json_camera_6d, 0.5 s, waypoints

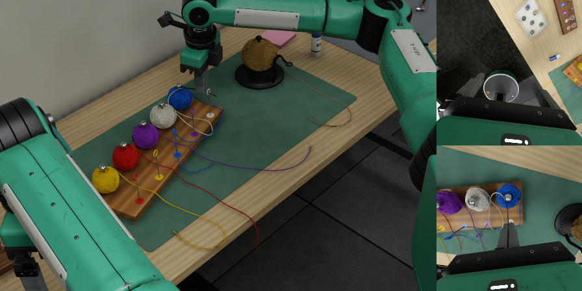R -37 -130 1466, 0 73 69, 39 -63 67, 1. L -211 149 840, 6 75 66, 1 -66 75, 110. Camera 1763, -5 -75 -66
{"right": {"position": [-0.037, -0.130, 1.466], "rotation": [-0.921, -0.266, 0.284, 0.389, -0.634, 0.668], "gripper": 0.001}, "left": {"position": [-0.211, 0.149, 0.840], "rotation": [-0.998, 0.034, 0.046, 0.012, -0.657, 0.754], "gripper": 0.110}}

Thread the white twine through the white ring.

{"right": {"position": [-0.033, -0.130, 1.466], "rotation": [-0.846, -0.417, 0.332, 0.529, -0.585, 0.615], "gripper": 0.003}, "left": {"position": [-0.211, 0.149, 0.840], "rotation": [-0.998, 0.033, 0.045, 0.012, -0.658, 0.753], "gripper": 0.110}}
